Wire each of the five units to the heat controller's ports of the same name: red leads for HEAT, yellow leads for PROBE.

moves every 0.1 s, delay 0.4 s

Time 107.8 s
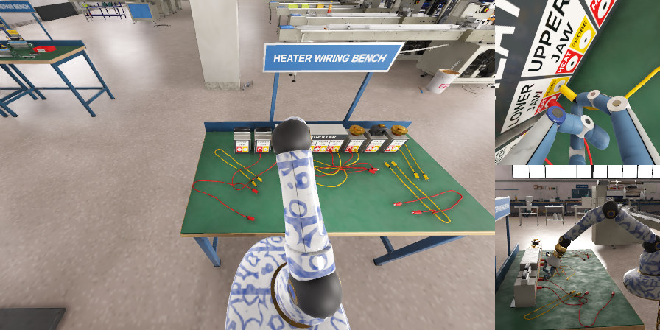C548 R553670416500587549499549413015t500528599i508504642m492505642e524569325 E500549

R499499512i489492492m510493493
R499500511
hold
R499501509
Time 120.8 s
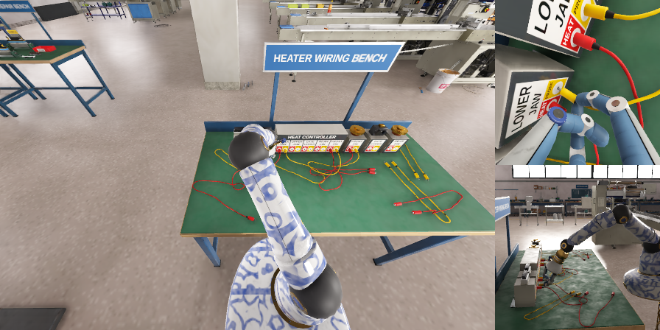C548 R525669414508587549485550415014t500529601i507502642m492505644e499571318 E500549

R500500502
R500500504500496500500
R501500506500492500500
R502499508500490500500
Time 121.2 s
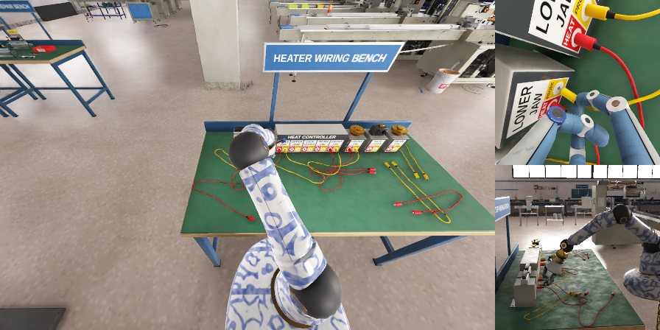C548 R525669414508587549485550415014t500528602i507502642m492505644e499572318 E500549

R501498509500490500500
R500497511500492500500t500499499
R499497512500494500500i489494493
R500497512i488491492m510493494
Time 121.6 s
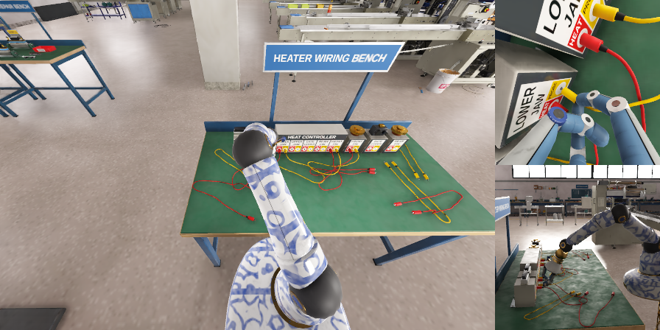C548 R525669416504587550492550414015t500529601i507503642m492506644e503571319 E500549

R500498510t500500501
R500498510i489488491
R500499510i489490493m511491493
hold
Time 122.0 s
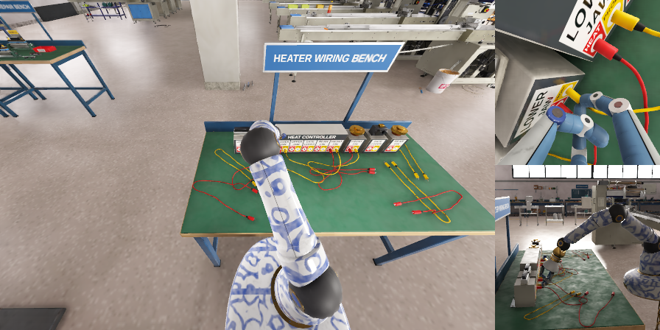C548 R525668419500587549500549413018t500528600i508509644m492509644e506571322 E500549

R500500508
hold
hold
R500502504
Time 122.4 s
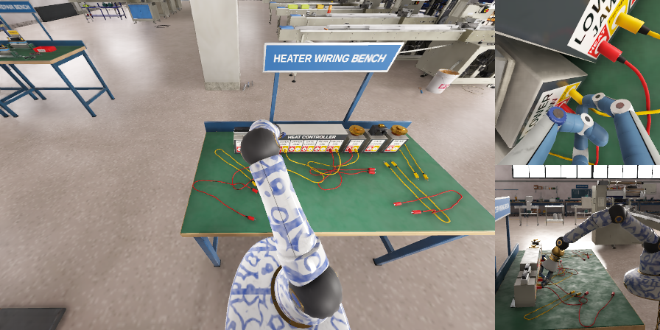C548 R525668420500588548500548412023t500528602i508512645m492513645e506572322 E500549

R500503500
R500505497
R500505495
R500505495
R500504495i489496494m511497494
R500502496t500500498i489498494m510499495
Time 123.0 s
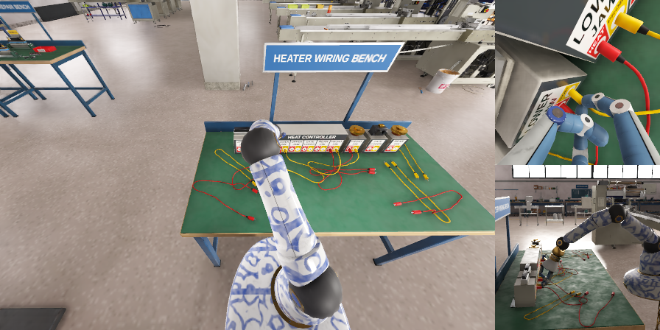C548 R525668419500587549500549413019t500528602i508509644m492509645e506571321 E500549

Rt500499497m509501496
hold
Rt500500499m509502496
Ri506504500m494504500
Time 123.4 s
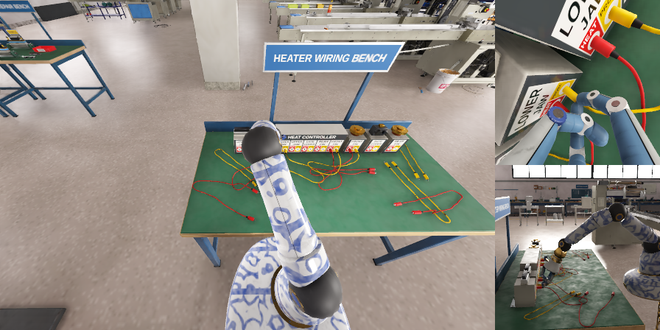C548 R525669416500587550500550413012t500528602i507502643m493502643e507569320 E500549

hold
Rt500500501i506503499m494503499
Rt500500502i507504500m493504500
Rt500500503i505504503m495504503
Ri502503503m498502503
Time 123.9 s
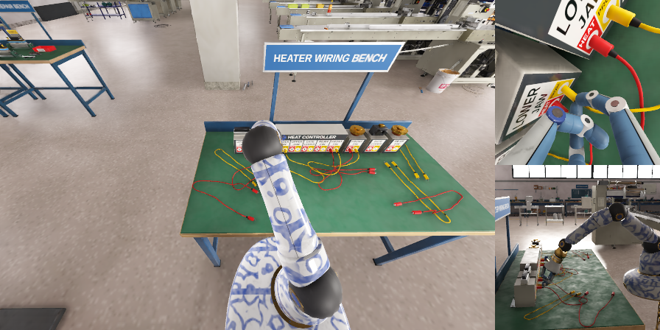C548 R525670416500587550500550413014t500528599i508502642m492503642e507569320 E500549

Rt500500498i499501502m501501502
Ri499501502m501500502
R500500500
hold
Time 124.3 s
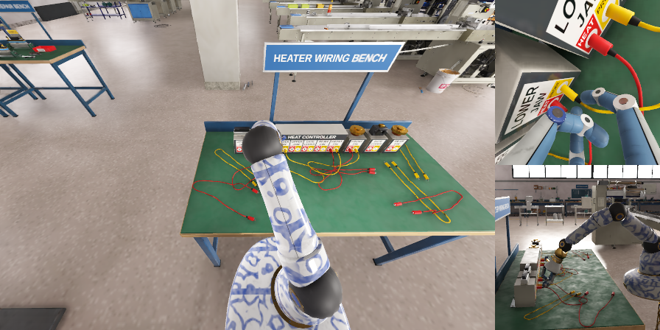C548 R525670416500587550500550413026t500528601i515507643m484508643e507569320 E500549

hold
R500495496t500500501
R500490491500499500500
R499486486500492500500t500500502
R498486483500482500500t500500502
R497489482499471500500t500501502
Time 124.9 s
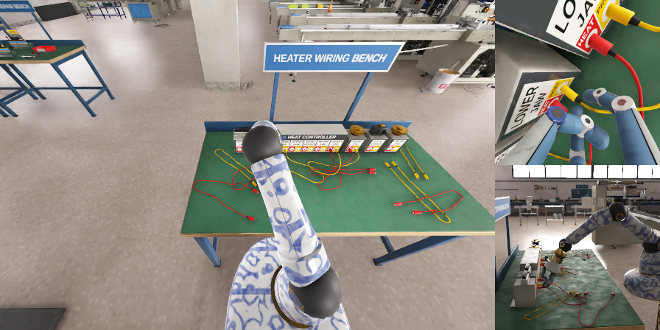C548 R525669415500587550500550413026t500528599i515509646m485508646e507568319 E500549

R496492482499463500500
R495495484499458501500e536493503
R494496485499457501500
R494497487499456501500
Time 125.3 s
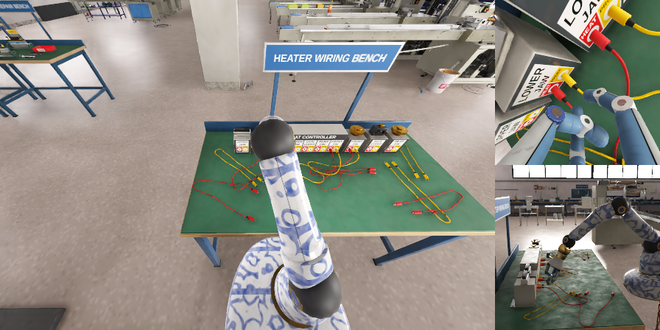C548 R523664409489587548520550416026t500528601i515509646m485508646e516560315 E500549

R495498488499456500500
R495499489498455500500
R494499490498456500500
R494499490499456500500
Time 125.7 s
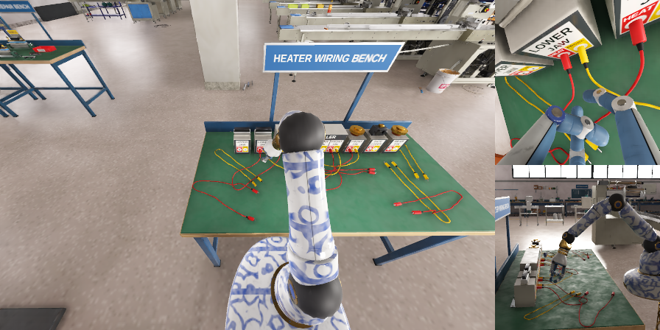C548 R520662402464587534565549442026t500529602i515509646m485508646e529559317 E500549

R494500490499456500500
R493500491499456500500
R493500491499457500500
R492500491499457500500
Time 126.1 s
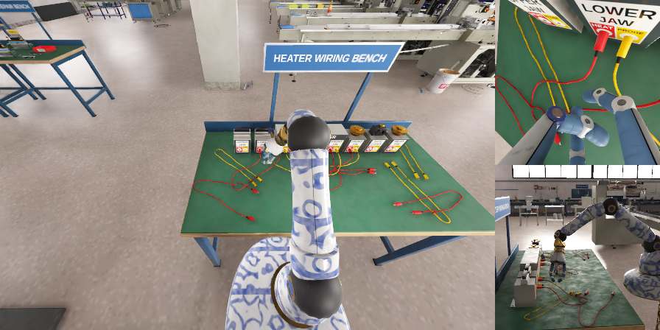C548 R517661397452588505587548491026t500529602i515509646m485508646e534566324 E500549

R491500491499457500500
R491500491499456500500
R491500490499456500500
R491500489499457500500
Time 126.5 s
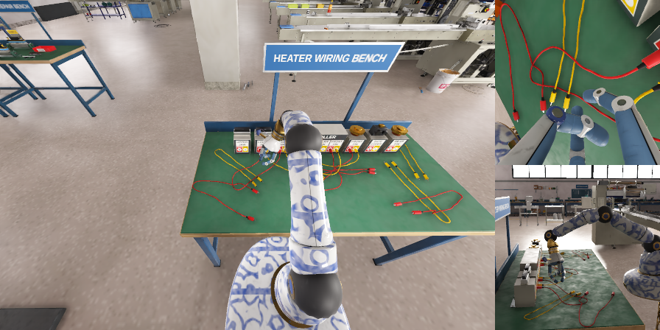C548 R515661393458588476576548544026t500529602i515509646m485508646e534578331 E500549

R490500489499457500500
R490500488500457500500
R489501487500457500500
R489501486500457500500
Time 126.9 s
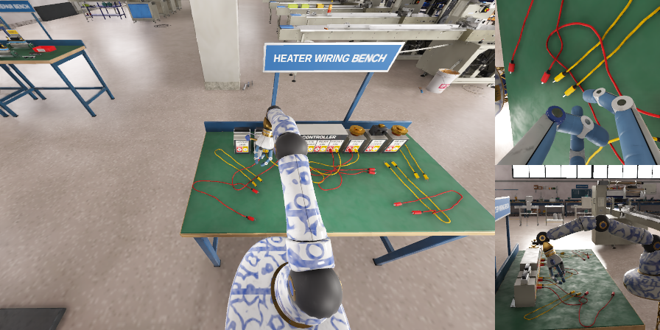C548 R512661388480588456536548580026t500529602i515509646m485508646e528588336 E500549

R489502486500458499500
R490505488500462499500
R491508492499467500500
R496511500499474500500
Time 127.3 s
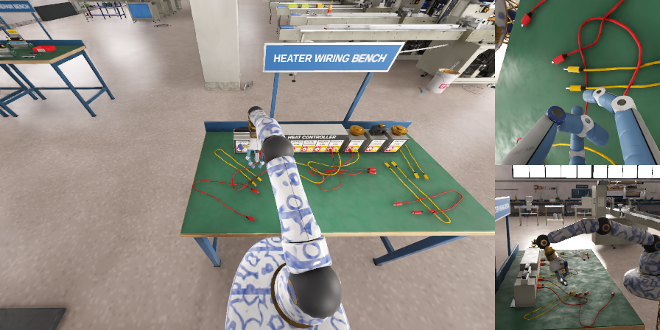C548 R508662383509588454482547586026t500529602i515509646m485508646e518587334 E500549

R501511507500481500500
R503510509500489500500
R504507509
R503504505
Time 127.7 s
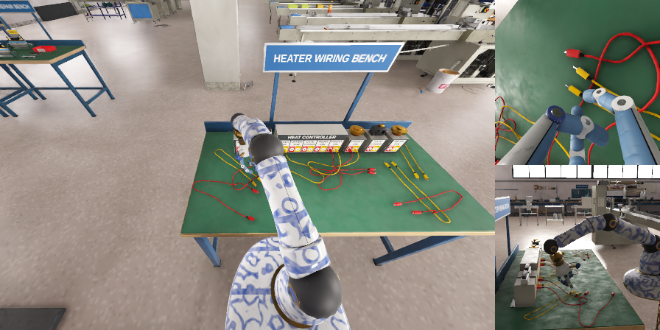C548 R506665380530588463444547568026t500529602i515509646m485508646e510583330 E500549

hold
hold
Ri502501500m499501500
hold
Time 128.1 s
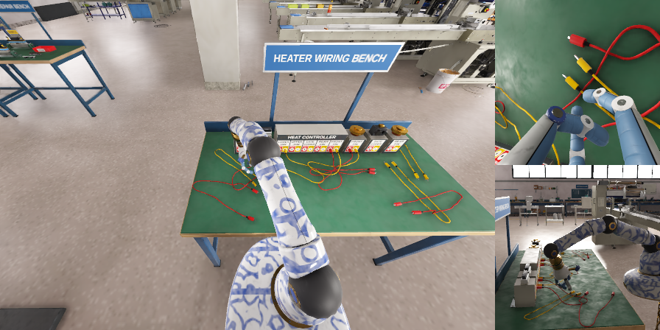C548 R507668383533588466438547562026t500529602i515509646m485508646e510586331 E500549

hold
hold
hold
hold
hold
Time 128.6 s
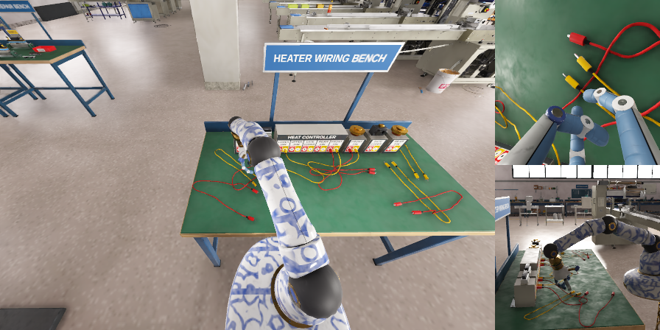C548 R507668383533588466438547562028t500529602i517510646m484509646e510586331 E500549

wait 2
R503502497
R507504493500501500500
R512506489501502500500
R515509486501503500500e503485494
R515512487500504500500
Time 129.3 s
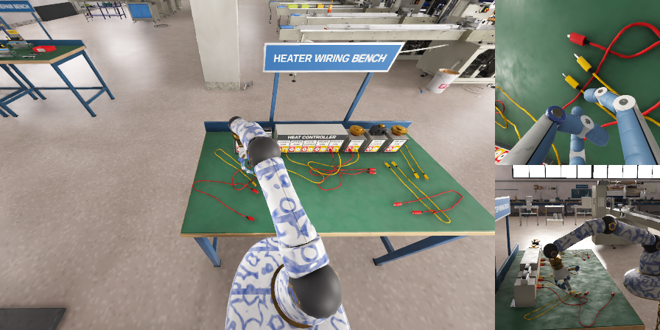C548 R507668383533588466438547562028t500529602i517510646m484509646e510586331 E500549

R512514489500503500500
R507513494500502500500
R502509498
R498505502
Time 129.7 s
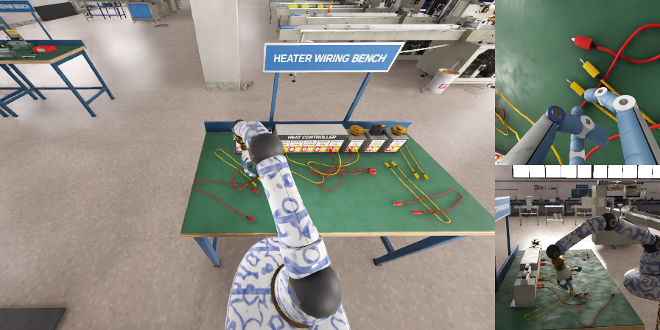C548 R512672378532588466440547565029t500529602i517510646m484509646e511580329 E500549

R496502504
R494500506i500501501m500501501
R493500507i500502502m499502501
R494500507i499503502m499503502
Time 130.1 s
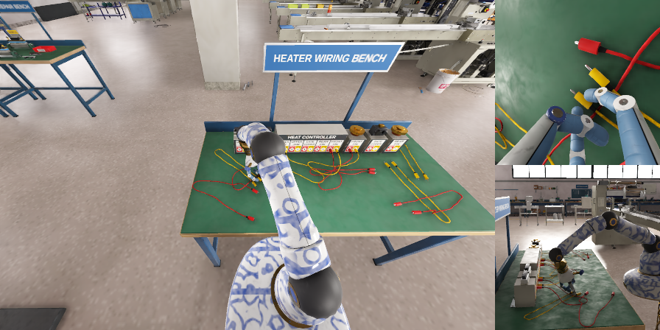C548 R514676376532588465442547566028t500529602i517509646m484509646e512581330 E500549

R496501505i499504502
R498503502i500505502m498503502
R499505501i501506501m498504501
hold
